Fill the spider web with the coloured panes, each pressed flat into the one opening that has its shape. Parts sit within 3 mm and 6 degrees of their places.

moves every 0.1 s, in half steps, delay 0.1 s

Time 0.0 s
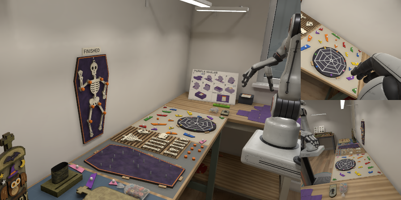C516 R671584633500600499417501555136t521485675i530648677m506649678r482650673l460647646e661494528

hold
Ri499500500m500498500
Ri497500500m500473498r500485502l500497502
Ri494500500m501437479r501441491l502469509
Ri493500499m502423446r502416458l509424494
Rm503445439r503430424l511414454
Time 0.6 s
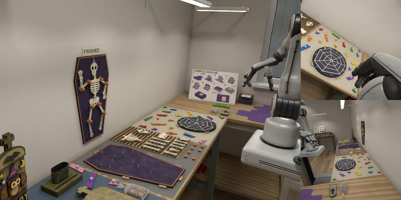C516 R671584633500600499417501555118t521485675i525648677m506600666r483608670l461626654e661494528

Rm502477457r501468434l507445436
Rr501494466l501486451
Rm500498491r501500492l499502478
Ri499501500m500500493r501500497l501501492
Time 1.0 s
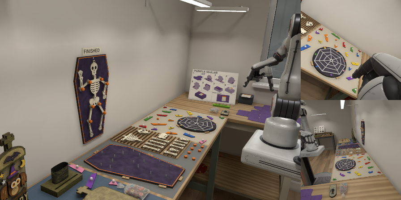C516 R671584633500600499417500555097t521484675i522643678m509562612r485557596l469555591e661494528

R497500508t500506501i500496500l501500495
R490500523500502500500t500511501i500490500l501500498
R480500548500504500500t500513501i500488500
R466500575500504500500t500513500i500489500
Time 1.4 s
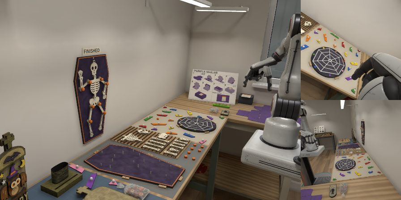C516 R669584636500600499417501556084t522493676i522635678m509562605r486557594l470555585e661494529

R456502594502506500500t500512500i500488500
R447502605502508500500t500513500i500488500
R441500604502508500500t500513500i500489500
R435500604504508500500t500512500i500488495
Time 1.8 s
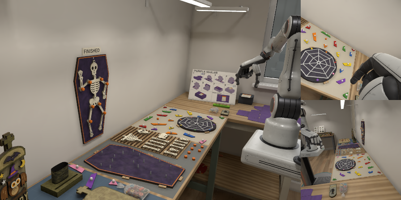C516 R659585657501600497420502560061t522509677i522620678m509562605r486557594l470555585e664495543

R429500603506508501500t500510499i500488488
R426500597506508501500t500509493i501488481
R424500591506508501500t500510486i502490484
R418500592504508502500t500507486i502490491
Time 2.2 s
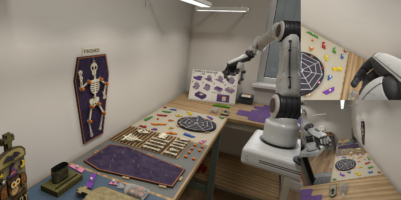C516 R644585679501600498424502564038t522523673i522603662m509562605r486557594l470555585e664499559

R415500586504508502500t500503492i502490497
R411500582506508501500t501506491i501490500
R409498578506508501500t502511493i500495500
R404498577504508502500t502511494i500495500
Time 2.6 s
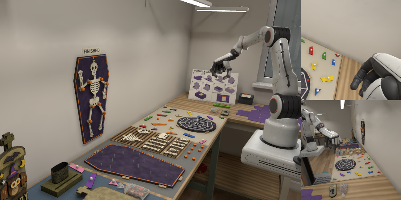C516 R625586697500600498427502569023t523532658i525591657m509562605r486557594l470555585e659507575

R404500573504506500500t501508498
R400500571506506501500
R401498563506508501500
R405496557504508502500t500502500
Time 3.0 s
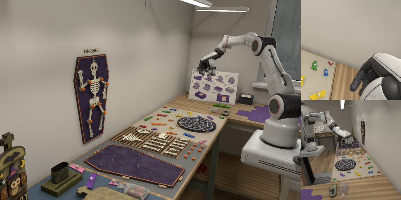C516 R604587713501600498431502572012t524541655i525588657m509562605r486557594l470555585e650520590

R423498541
R450498526504502502500t500502500
R473496514504502502500t500499500
Rt501502499i501496498m500500499r500501499l500501498
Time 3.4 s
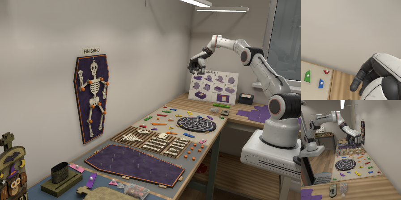C516 R589587721501600499433501574010t524543655i525588657m509562605r486557594l470555585e641535600

Rt500502500i500499500m500500501r500501500l501500500
Rt500502499i500498499m500501500l501500500
Rt500501501i500501501m500501501r500500501
Ri500501500
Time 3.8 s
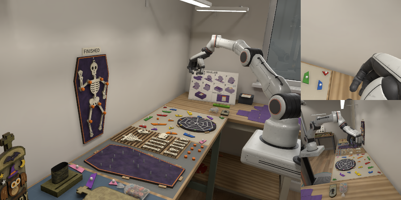C516 R588587722500600500433500575008t524545654i525587657m509562605r486557594l470555585e641536601

R500496496m500500501
R500492496
hold
R502496496
hold
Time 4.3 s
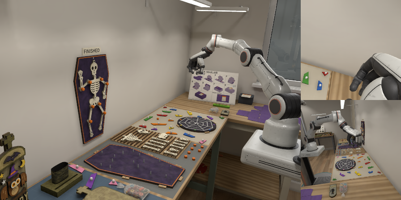C516 R588586721500600500433500575008t524545655i525588657m509562605r486557594l470555585e641536601

hold
hold
R500504496
R500512496e500516500
R500524496e500532502
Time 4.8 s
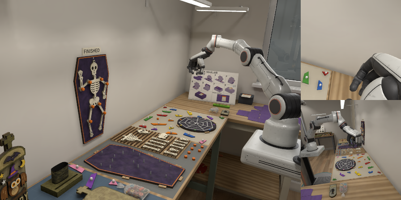C516 R588587721500600500433500575008t524545655i525588657m509562605r486557594l470555585e641535600

R502534496e500544502
R502540498e500544500
R502546498e500542500
R500550496e500538498
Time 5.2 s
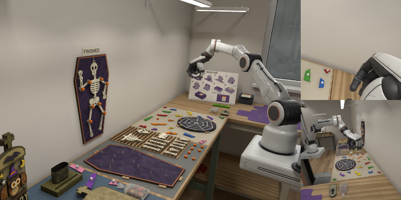C516 R588596721500600500433500575008t524545655i525588657m509562605r486557594l470555585e641543601

R500546496e500540500
R500538496e500542500
R502536498e500544500
R502540498e500544502
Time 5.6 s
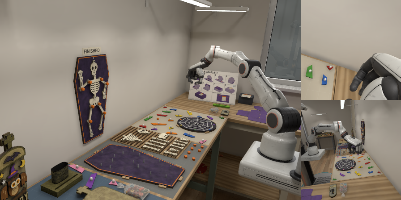C516 R588606721500600500433500575008t524545655i525588657m509562605r486557594l470555585e641552600

R500538498e500544502
R500536496e500540500
R500536496e500542500
R502540496e500542500
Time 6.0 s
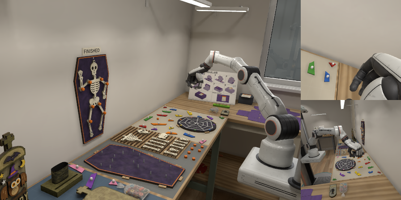C516 R588615721500600500433500575008t524545655i525588657m509562605r486557594l470555585e641561600

R502540498e500544500
R500540498e500544502
R500534496e500542502
R500538496e500542500
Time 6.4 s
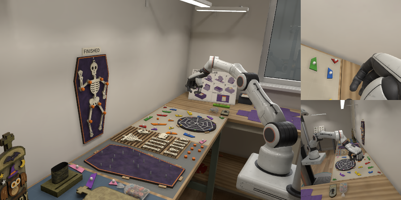C516 R588624721500600500433500575008t524545655i525588657m509562605r486557594l470555585e641570600

R502538498e500544500
R500538498e500544502
R500538496e500542500
R500538496e500544500
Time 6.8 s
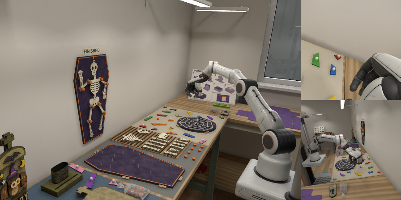C516 R588633721500600500433500575008t524545655i525588657m509562605r486557594l470555585e641579600

R502538498e500544502
R502534498e500544502
R502526498e498544502
R500514496e498530502
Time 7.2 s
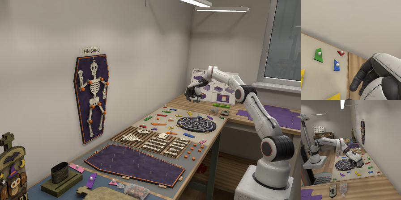C516 R588642721500600500433500575008t524545655i525588657m509562605r486557594l470555585e641588600

hold
hold
hold
hold
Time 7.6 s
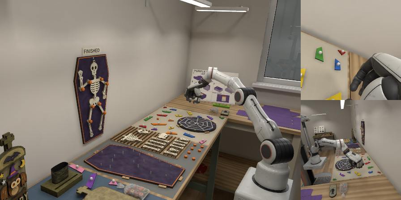C516 R588643721500600500433500575008t524545655i525588657m509562605r486557594l470555585e641592600

R502506500
R502514500
R502528502
R502536502500502500500
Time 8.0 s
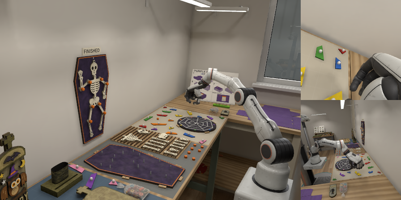C516 R588645721500600500433500575008t524545655i525588657m509562605r486557594l470555585e641592601

R502542504
R502540502
R502530500
R500516498
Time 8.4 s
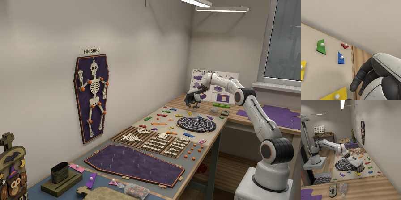C516 R589654722500600499434501575008t524545655i525588657m509562605r486557594l470555585e641593601

R500504498
hold
hold
hold
R495506494
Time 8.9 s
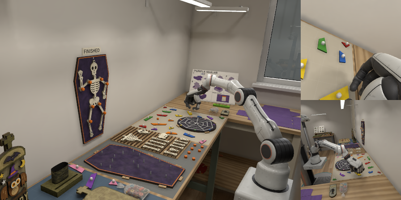C516 R589656722500600500434500575008t524545655i525588657m509562605r486557594l470555585e641592601

R491514489
R485518485
R482518483t500503500i500498500
R489518487t500503499i500498499m500500499r500500499l500500499
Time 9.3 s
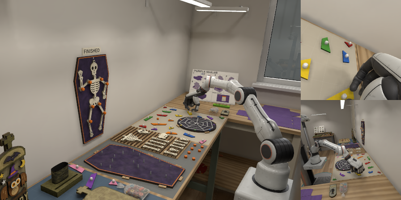C516 R586659720500600500434500575008t524545655i525588657m509562605r486557594l470555585e640591600

R497516494t500502500i500498500m499500500r499500500l499500500
R500512498t500500499m499500500r499500500l500500499
R500508498t500502499i500497499m500500498r500500498l500500498
Rt500499500i499500500m500500501r501500500l501500500
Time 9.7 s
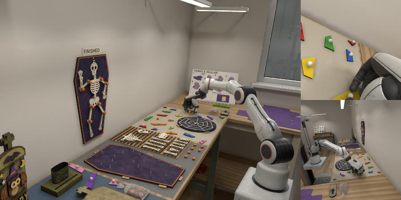C516 R585663720500600500434500575005t524548654i525586656m508562605r485557593l469555584e640590599

Rt500501500i500498500m501500500l501500500
Rt500503499i500497499m500500496r500501496l501501497
Rm500500495r500500496
Rt501504499i501497499m500500495r500500496l501501496
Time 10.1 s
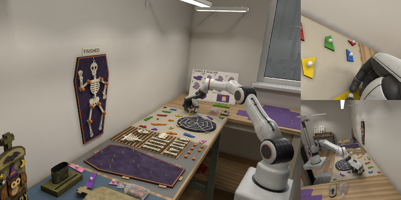C516 R585663719500600500434500575002t524549654i526583655m509561602r486557591l470556582e640590599

Rt500501500i500499501m500500496r500500496l501501497
Ri500501501m500500496r500500496l500501497
Ri500500501m500501497r499501497
Rt500501500r499502498
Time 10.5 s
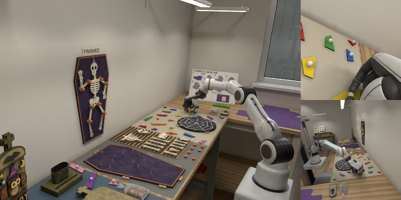C516 R585663719500600500434500575000t524550654i526582655m509561596r486557586l470557577e640590599

Rt500502500i500499500
R500490498m500501498r500502498l500500499
R500480496t500503499i500498500m500501497r500501498l500501498
R499462490500498500500t500501500i500499500m500500498
R496450480m500499501r500500501l501500500
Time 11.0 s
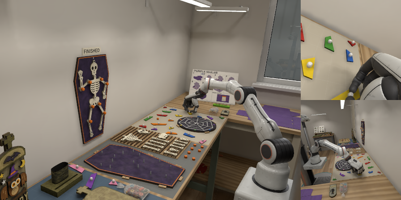C516 R585662719500600500434500575000t524551654i526582656m509563594r486559583l469558576e640589599

R486452453500494500500m500499502l501499501
R477460424500490498500i500498500m500500503l501499502
R469472394500486498500r500499501
R465486379500484500500t500502499
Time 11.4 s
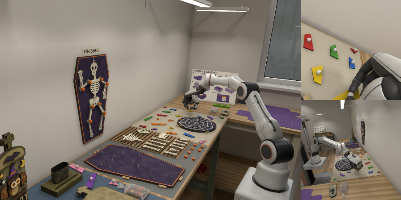C516 R583652710501600500431500572000t524551654i526582656m509562595r486559584l469558577e640580591

R463496371498482500500i500498499
R463496373498482500500t501503499m500500499r500501499l500500499
R463500371498482500500i501497498m500500497r499501498l500501498
R463502373498484500500t501504499m500501496r499501497l500501497
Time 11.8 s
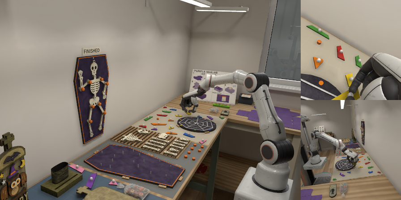C516 R575651683500600501422500563000t524551654i526581656m509562596r486559585l469557577e642564572

R465510379496484498500m500501496r500501497
R468514390496484498500i500496499m500501497r500501497l500501498
R477514420496488500500r500502497l500501498
R486510451m500500498
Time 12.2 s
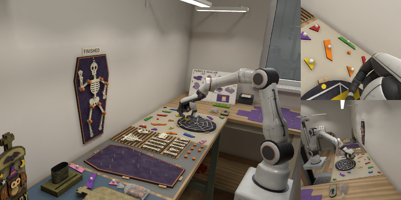C516 R568653657501600501415500553000t525552654i526581656m509564591r486560581l469559574e645556556

R494504480498498500500
R497500492498498500500
Rt500502499i500498499m500500502r500499501l501499501
Rm500499504r500498503l501499503
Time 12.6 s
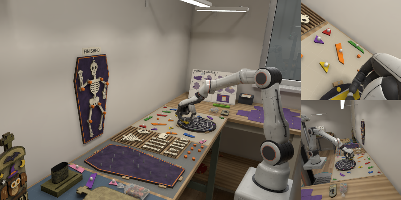C516 R566654651501600501414500551000t525552654i526581656m509564589r486561580l468559573e646555553

Rm500499505r500498504l501498504
Rm500499504r500499504l501499503
R502500500
hold
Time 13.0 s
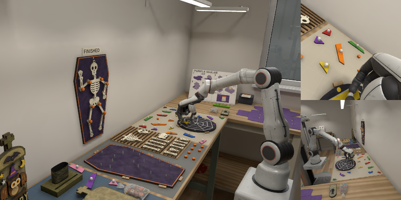C516 R566654651501600500414501551000t525552654i526581656m509562594r486559584l469557576e646555553

R502500500m500500502r500500501l501500501
hold
hold
hold
R502508498500498502500
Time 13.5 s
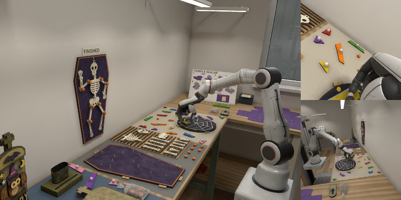C516 R566654651501600500414501551000t525552654i526581656m509562596r486559586l470557578e646555554

R502518498502496504500
R502522500
R500518500
R502514498
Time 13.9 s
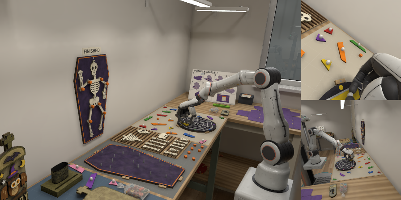C516 R566658651499600501413499549000t525552654i526581656m509562596r486559586l470557578e645556555

R502512498
R500512498
R500512500
R502512500
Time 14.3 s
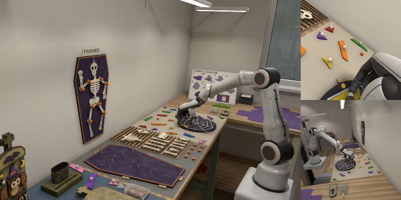C516 R566661651499600501413499549000t524551654i526581656m509562596r486559586l470557578e645556555

hold
R502510498500500500500t500503500i501497499m500501498r500500499l500500499
Rm500501497r500501497l500501498
Rt500504500i501496499m500501496l500501497
R500508500m500501496r499501496l500501497
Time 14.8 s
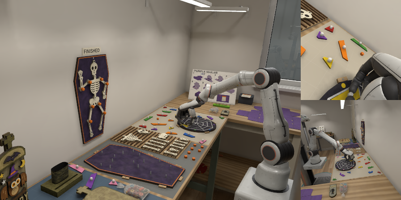C516 R566661651499600501413498549000t525552654i526581655m509563594r486560584l469558576e645556555

R500500500r499501497l500501497
R502492498m500500498
R502490498
Rm500500499r500501499
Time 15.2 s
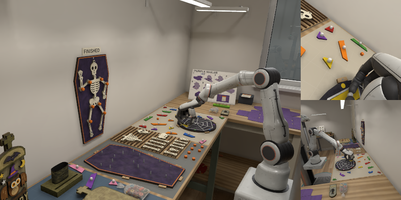C516 R566660651499600501413499549000t524552655i526581656m509564590r485561580l469559573e645556555

Rt500502499i500498499m500500501r500500501l501499501
Rm500499503r500499503l501499503
R502502500m500499505r500498504
R502506500r500499503l501499503
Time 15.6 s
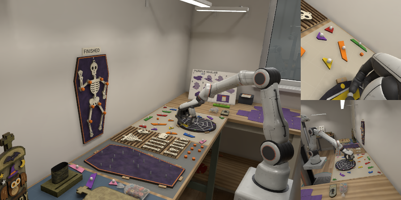C516 R566660651499600501413498549000t524551655i526581656m509563592r486560582l469558575e645556555

R502512498
R502514498
R502512498m500500502r500500501l501500501
R500512498
Ri500497499m499500500r500500499l501500500
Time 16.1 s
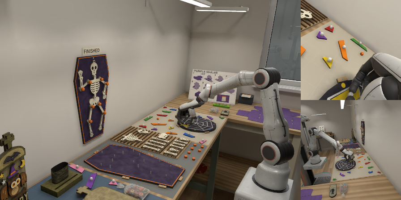C516 R566661651499600501413498549000t524552654i526581655m509562596r486559585l469557577e645556555

Rt500503500m500500498l500500499
R502510498i501496499m500501496r500501497l500501497
R502502498t501504500m500501496r500501497
R502492498500502500500m500501496r500501497l500501497
R502490498t501504499r499501497l500501498
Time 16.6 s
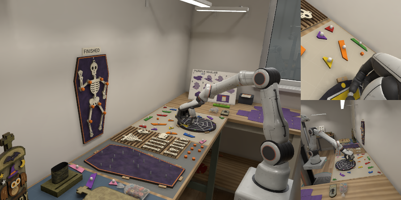C516 R567661651499600501413498549000t524552654i526581656m509563592r486560583l469558575e645556555

R500492498500502500500t500503498i500496498
R500496498t500502499i500498499m500500501r499500500l501500501
R500500498m500499503r500499503l501499503
R502504498m500499504r500499504
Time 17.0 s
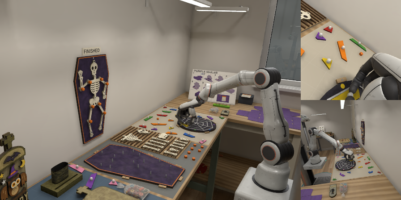C516 R566660651499600501414499551000t524552655i526581656m509564590r485560580l469559573e645556555

R502506498m500499504l501499503
R502510500
R502512500m500500502r500499501
R502512498
